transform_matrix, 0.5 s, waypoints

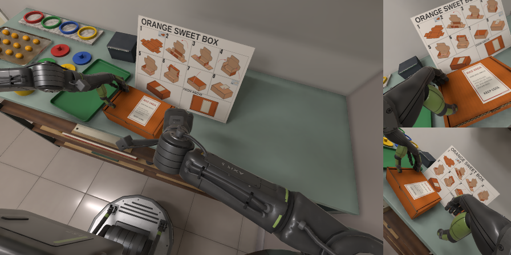R 413 -155 1014, 15 4 -99, 96 25 15, 52, tips 15 13 125, 21 81 125, 4 80 125, -12 81 122, -28 83 109. L 516 96 947, 2 -34 -94, -98 17 -8, 64, tips 15 -7 124, 21 -86 126, 4 -86 125, -11 -86 120, -26 -83 111. Base. Camera 184 -249 1510, 46 7 -89, 28 -96 6
right matrix: -0.255 0.956 0.146 0.413 0.967 0.251 0.044 -0.155 0.005 0.152 -0.988 1.014; gripper: 0.052; thumb: 0.015 0.013 0.125; index: 0.021 0.081 0.125; middle: 0.004 0.080 0.125; ring: -0.012 0.081 0.122; little: -0.028 0.083 0.109
left matrix: -0.185 -0.982 0.018 0.516 -0.924 0.168 -0.344 0.096 0.335 -0.080 -0.939 0.947; gripper: 0.064; thumb: 0.015 -0.007 0.124; index: 0.021 -0.086 0.126; middle: 0.004 -0.086 0.125; ring: -0.011 -0.086 0.120; little: -0.026 -0.083 0.111
base: 0.000 0.000 0.000

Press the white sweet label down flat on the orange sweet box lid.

right matrix: -0.255 0.956 0.145 0.415 0.967 0.251 0.043 -0.156 0.005 0.151 -0.989 1.014; ring: -0.012 0.081 0.121
left matrix: -0.101 -0.995 0.018 0.496 -0.936 0.089 -0.341 0.094 0.338 -0.052 -0.940 0.938; thumb: 0.014 -0.007 0.125; ring: -0.015 -0.087 0.123; little: -0.027 -0.087 0.110
